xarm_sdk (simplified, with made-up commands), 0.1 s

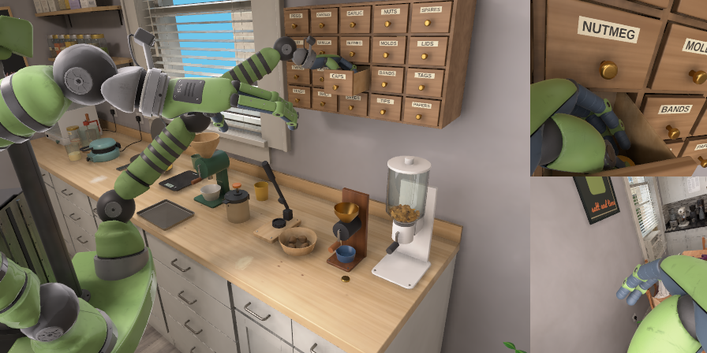R 549 -302 712, 55 57 -62, 81 -56 20, 118, tips 15 -28 141, 23 110 144, 6 110 144. L 876 385 615, 57 -45 -69, -73 -66 -17, 35, tips 15 -18 147, 23 -68 144, 6 -68 144. Camera 555 -899 888, 1 91 -41, 100 -4 -7
right.set_servo_cartesian([549.4, -301.6, 712.0, 162.2, -49.7, 68.9])
right.set_gripper_position(850)
right.move_thumb(15.1, -27.7, 140.8)
right.move_index(23.2, 110.2, 143.8)
right.move_middle(6.2, 110.4, 143.8)
left.set_servo_cartesian([875.9, 385.4, 614.8, -166.3, -44.5, -57.4])
left.set_gripper_position(251)
left.move_thumb(15.2, -18.3, 146.9)
left.move_index(23.5, -68.2, 144.0)
left.move_middle(6.0, -68.2, 144.5)

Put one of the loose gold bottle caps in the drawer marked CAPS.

right.set_servo_cartesian([549.3, -301.5, 712.0, 162.2, -49.7, 69.0])
left.set_servo_cartesian([875.9, 384.9, 614.7, -166.4, -44.5, -57.4])
left.set_gripper_position(287)
left.move_thumb(15.3, -12.6, 146.0)
left.move_index(23.5, -67.1, 144.0)
left.move_middle(6.0, -67.9, 144.4)
